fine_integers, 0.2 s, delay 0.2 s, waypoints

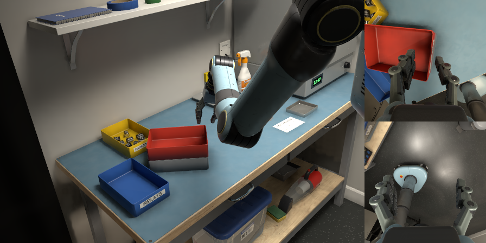R 515 -241 216, 0 0 -100, 0 -100 0, 104. L 521 458 167, 23 26 -94, 11 -96 -24, 40. Camera -562 444 738, 88 8 -47, 5 -100 -8
51495,-24137,21645,31414,-1,-17,10400,52070,45834,16745,-28580,-1135,-3620,4003

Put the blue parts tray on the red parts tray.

51519,-24137,21715,31410,-7,3,10398,50600,46798,16333,-28621,-1140,-3618,3947
